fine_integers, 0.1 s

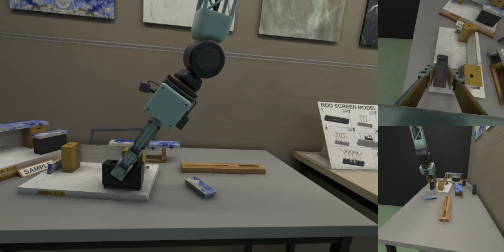R 720 -462 930, 54 -6 -84, -11 -99 0, 35. Camera 627 94 1151, -12 -97 -19, -99 11 7
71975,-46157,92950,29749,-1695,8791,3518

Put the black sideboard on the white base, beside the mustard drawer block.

71968,-46160,92739,29747,-1699,8798,2199
